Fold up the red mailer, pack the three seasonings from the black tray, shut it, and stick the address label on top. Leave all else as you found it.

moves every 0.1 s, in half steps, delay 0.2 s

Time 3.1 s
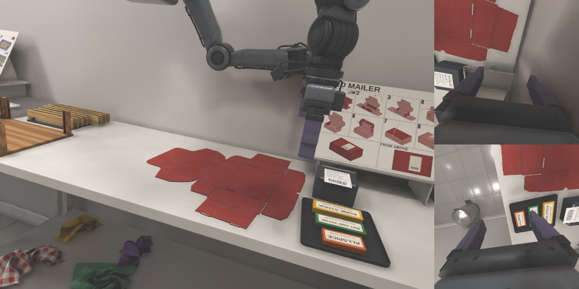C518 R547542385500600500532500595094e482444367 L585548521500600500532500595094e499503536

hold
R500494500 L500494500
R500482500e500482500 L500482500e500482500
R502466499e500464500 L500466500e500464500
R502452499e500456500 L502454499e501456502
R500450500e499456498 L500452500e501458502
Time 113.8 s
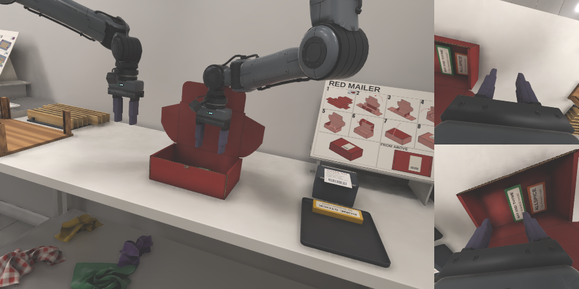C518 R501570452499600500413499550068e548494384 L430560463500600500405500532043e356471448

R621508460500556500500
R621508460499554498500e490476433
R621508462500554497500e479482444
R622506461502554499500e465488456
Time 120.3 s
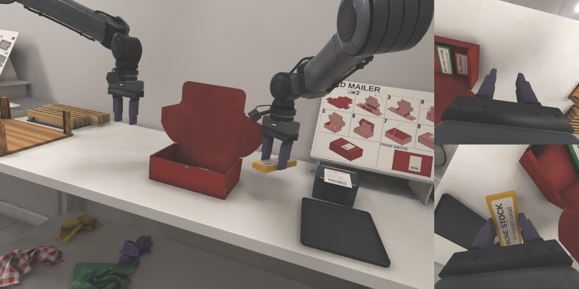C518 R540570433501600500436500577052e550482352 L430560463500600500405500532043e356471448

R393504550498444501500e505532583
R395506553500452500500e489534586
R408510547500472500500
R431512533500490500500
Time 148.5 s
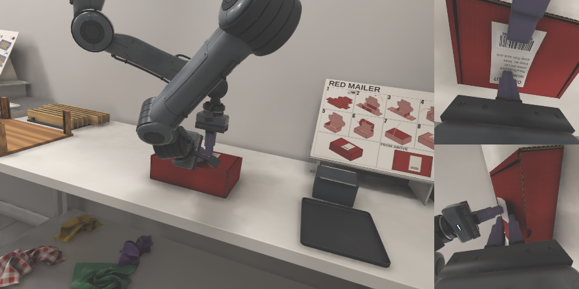C518 R491574446528543586486591460013e509484359 L497579465500600500405500531000e415495442

R514466430500500500540 L486504462
R549460421500500500540 L489520472
R586466437502500499540 L501522486
R607472461502500499540 L500518497
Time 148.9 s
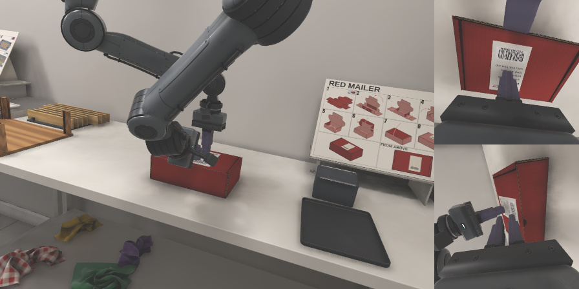C518 R490568434528543586486590460013e512479350 L494577457500600500405500531000e411496439

R618474475500500500536 L500510503
R615474475e599470468 L500508503
R592478479 L499498498
R566484485 L496486493
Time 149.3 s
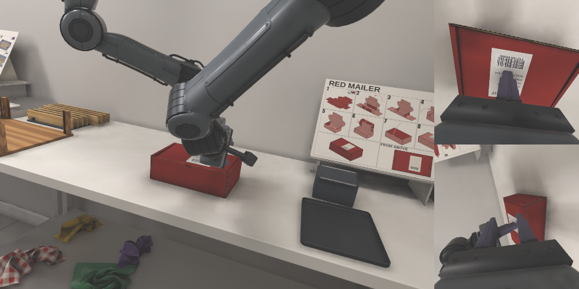C518 R512561424528543586486590459049e531472337 L494579455500600500405500532000e411495440

R533492493 L489482475
L485488461
L486504462
L491518474
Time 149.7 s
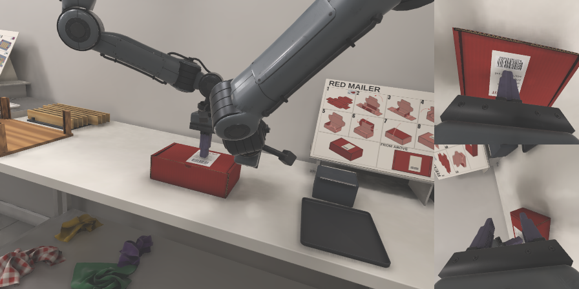C518 R527558420528543586486590459056e544468334 L494577453500600500405500531000e409495438

L497522487
L499520496
hold
hold
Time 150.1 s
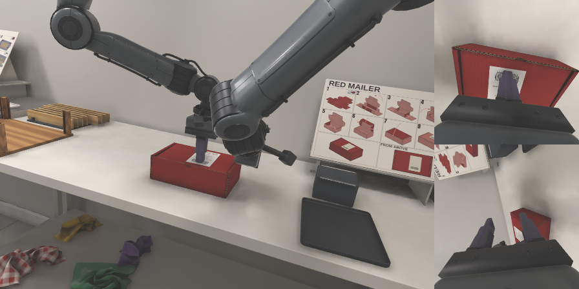C518 R527558420528543586486590459056e544468334 L491579447500600500405500532000e407495438

R502500499 L502496499
L499476498499500498540
L490434501499500498540
L474406504500500500540
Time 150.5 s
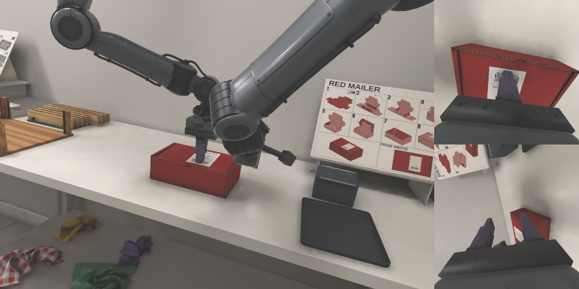C518 R527558420528543586486590459056e543468334 L491579447500600500405500531000e406495438

L443418510500500500540
L411440516500502500540
L389454518501502502539
L392460519
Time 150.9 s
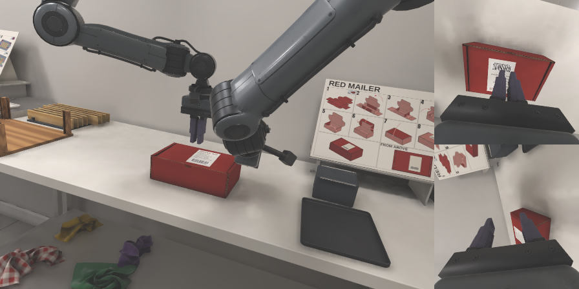C518 R528558420528543586486590459056e544468334 L485563448501600500405501531018e397494431

L412468515
L438478511
L467488507
hold
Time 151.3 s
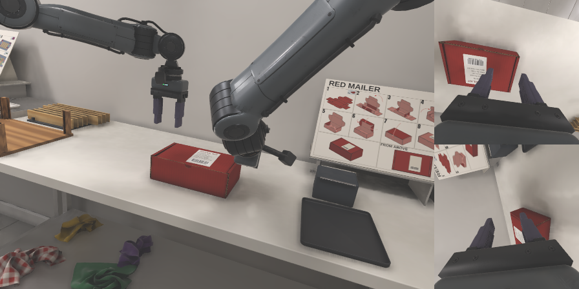C518 R527558420528543586486590459056e544468334 L463554451501600500405501532057e380487419

hold
hold
hold
hold
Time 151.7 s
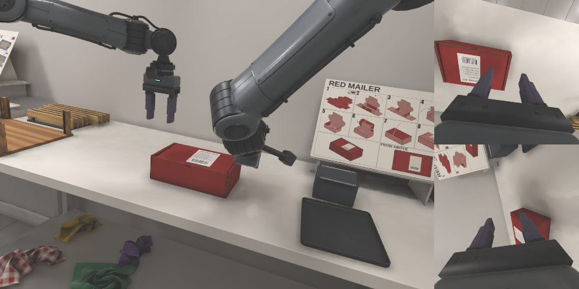C518 R527558420528543586486590459056e544468334 L459552452501600500405500532057e377485416

hold
R500502500
hold
hold
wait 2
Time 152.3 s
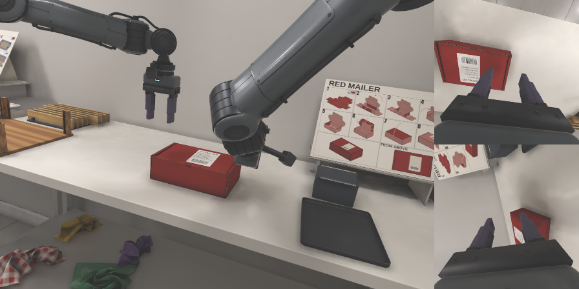C518 R527558420528543586486590459056e543468334 L459552452500600500405500532057e377485416

hold
hold
hold
hold
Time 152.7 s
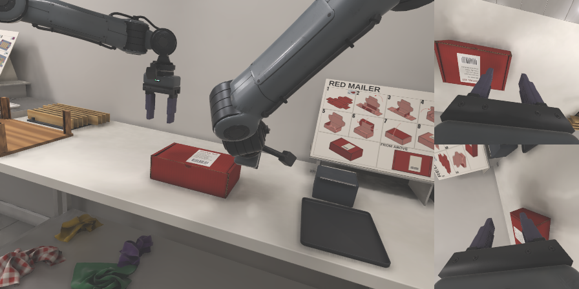C518 R527558420528543586486590459056e543468334 L459552452500600500405500532057e377485416

hold
hold
